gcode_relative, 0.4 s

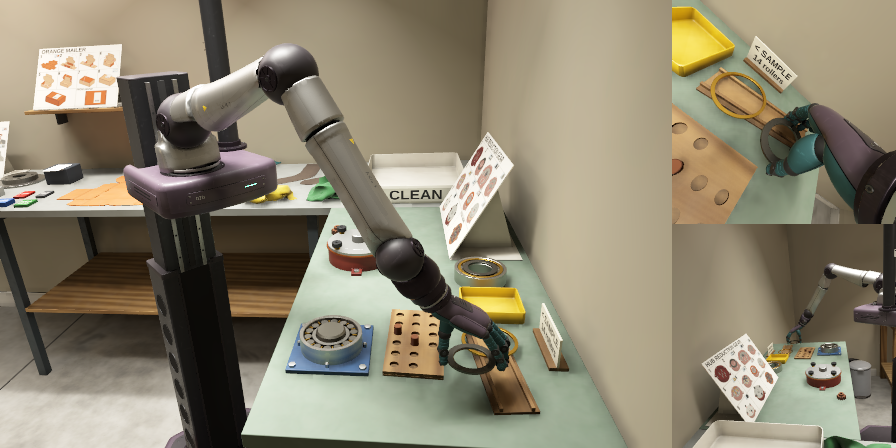R 663 204 907, 1 0 -100, 66 75 1, 79, tips 16 9 127, 21 103 124, 4 103 125, -12 101 121, -28 102 104. Base. Camera 1113 -409 1461, -74 56 -37, 62 78 -6

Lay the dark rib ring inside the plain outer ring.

G91 G1 X-82.0 Y-39.4 Z14.5 A0.0 B0.0 C0.0 S64.5
